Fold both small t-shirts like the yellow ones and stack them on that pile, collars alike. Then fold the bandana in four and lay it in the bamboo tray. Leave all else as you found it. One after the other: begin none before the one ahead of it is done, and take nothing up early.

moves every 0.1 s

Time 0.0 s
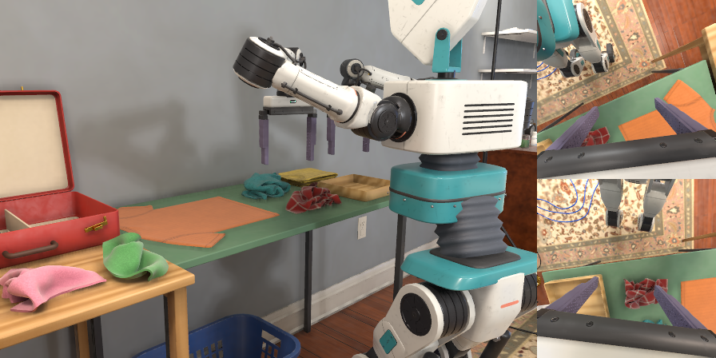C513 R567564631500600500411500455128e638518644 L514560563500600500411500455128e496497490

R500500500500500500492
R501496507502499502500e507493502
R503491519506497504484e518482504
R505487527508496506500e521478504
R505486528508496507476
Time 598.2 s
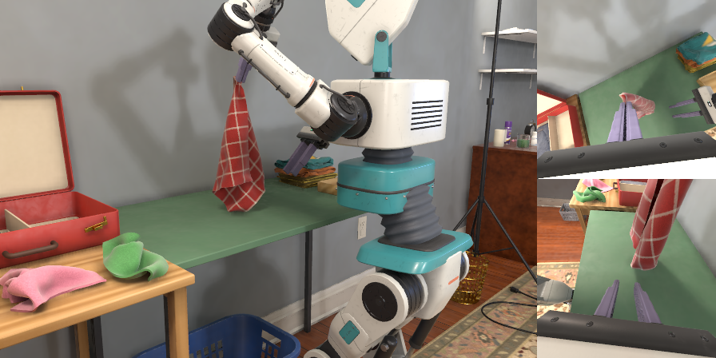C513 R518581629443574466449500586034e621523689 L479506615466587537588515545002e480476524

R487508489500506500500
R486507489499506500500
R485508491500506500500
R484508491500506500500
R483507492500506500500e478504497
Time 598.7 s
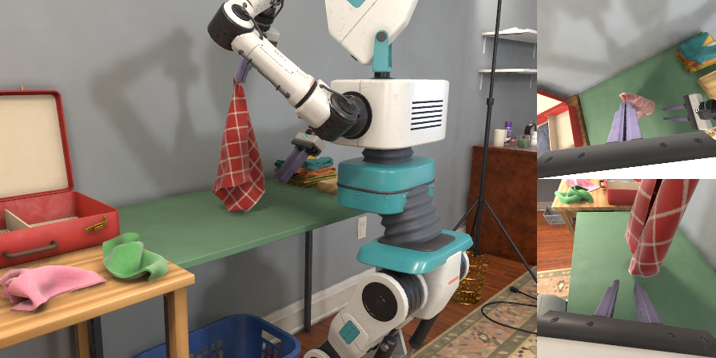C513 R509586623439574473460500592034e609526688 L479506615466587537588515545002e480476524

R483506492500506501500e478503496
R483505492500506501500e479506494
R483504493500505500500
R482502493500503500500
R483502493
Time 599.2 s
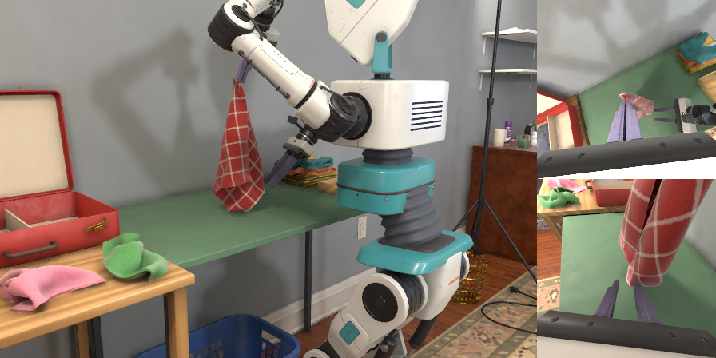C513 R500588619436574479469500595034e597528684 L479506615466587537588515545002e480476524

R483501494
R482500495
R482501494
R483501495
R490500497
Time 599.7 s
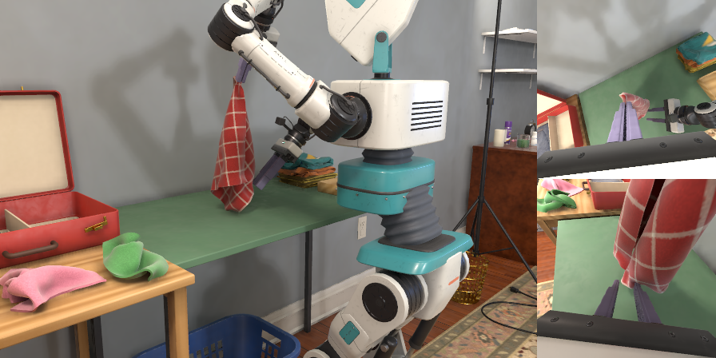C513 R490589616436574479469500595034e588529680 L479506615466587537588515545002e480476524

hold
hold
hold
hold
hold
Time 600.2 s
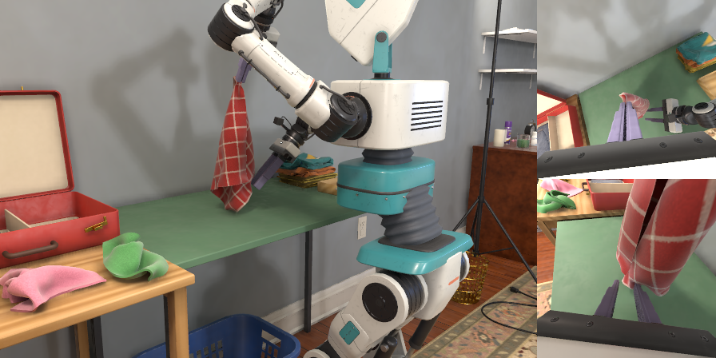C513 R489589615436574479469500595034e587530680 L479506615466587537588515545002e480476524

hold
hold
hold
hold
hold
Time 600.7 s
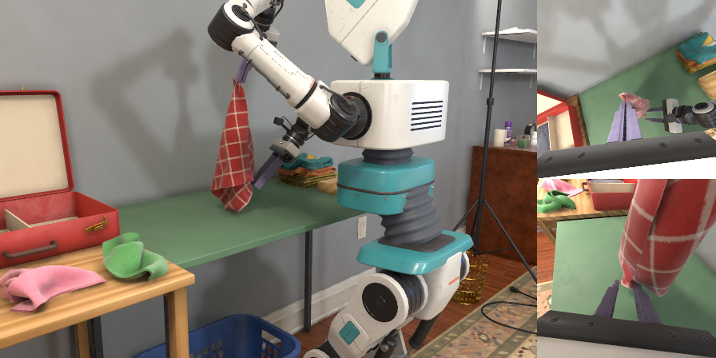C513 R489589615436574479469500595034e587530680 L479506615466587537588515545002e480476524

hold
hold
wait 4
R497498499
R495495498
R494494498
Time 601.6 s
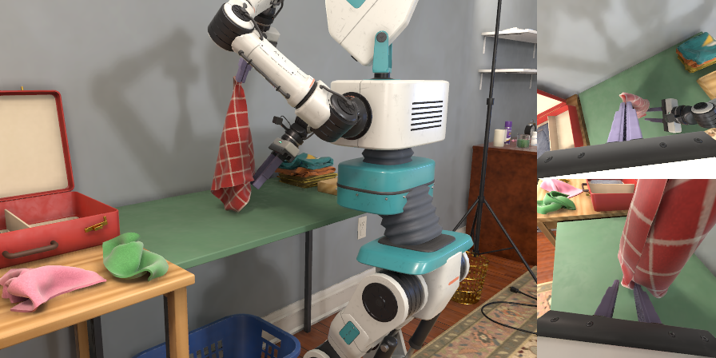C513 R488588615436574479469500595034e586529680 L479506615466587537588515545002e480476524

R494494498
R494494498
R494494497
R494494497e493493496
R495495498
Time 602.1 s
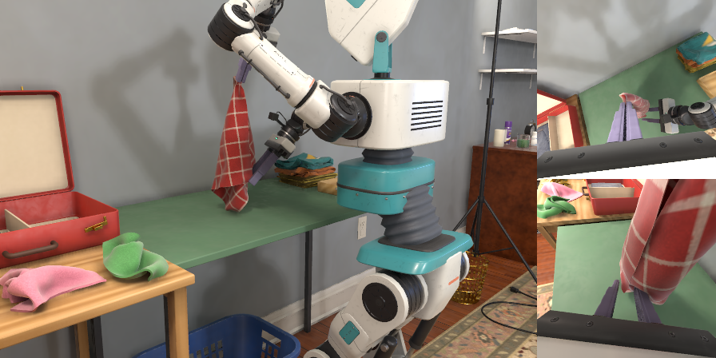C513 R485585614436574479469500595034e583527678 L479506615466587537588515545002e480476524

R497497499
hold
hold
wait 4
R501500499501500499490
R501500498501500499490
